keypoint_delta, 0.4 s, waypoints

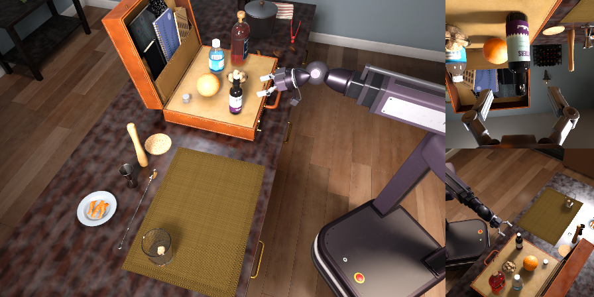R 119 693 814, -88 44 19, -21 -1 -98, 70. Camera 895, -1 79 62, 100 1 0

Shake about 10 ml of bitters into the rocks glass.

R500545500499496500499496500
